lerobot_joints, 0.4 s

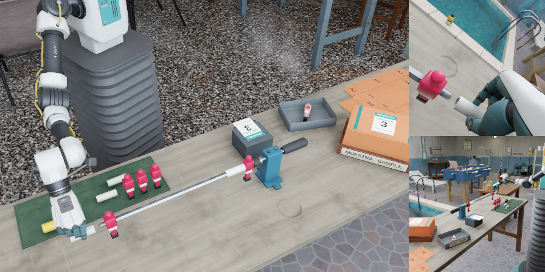R joints 38 33 58 25 -62 2, 576 -550 121, -1 0 -100, 94 -33 -1, 9, tips 15 30 124, 15 62 126, 7 45 63, -10 43 56, -22 42 51. Torso joints 387. Base. Camera 1281 -770 1060, -52 53 -67, 73 68 -2
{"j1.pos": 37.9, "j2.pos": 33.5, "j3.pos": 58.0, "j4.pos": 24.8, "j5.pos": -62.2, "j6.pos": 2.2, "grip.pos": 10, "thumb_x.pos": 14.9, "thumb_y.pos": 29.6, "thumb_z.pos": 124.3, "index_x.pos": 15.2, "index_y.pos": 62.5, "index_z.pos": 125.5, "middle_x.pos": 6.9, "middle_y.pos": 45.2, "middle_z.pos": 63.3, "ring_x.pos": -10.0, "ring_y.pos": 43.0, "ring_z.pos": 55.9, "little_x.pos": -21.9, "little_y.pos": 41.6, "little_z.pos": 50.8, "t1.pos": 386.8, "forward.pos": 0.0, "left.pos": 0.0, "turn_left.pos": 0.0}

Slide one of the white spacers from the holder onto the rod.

{"j1.pos": 37.0, "j2.pos": 31.8, "j3.pos": 61.2, "j4.pos": 22.4, "j5.pos": -63.8, "j6.pos": 5.9, "grip.pos": 0, "thumb_x.pos": 16.0, "thumb_y.pos": 44.1, "thumb_z.pos": 120.3, "index_x.pos": 17.3, "index_y.pos": 49.0, "index_z.pos": 121.2, "middle_x.pos": 6.8, "middle_y.pos": 44.7, "middle_z.pos": 63.5, "ring_x.pos": -10.3, "ring_y.pos": 42.4, "ring_z.pos": 56.1, "little_x.pos": -21.5, "little_y.pos": 41.7, "little_z.pos": 50.8, "t1.pos": 386.8, "forward.pos": 0.0, "left.pos": 0.0, "turn_left.pos": 0.0}
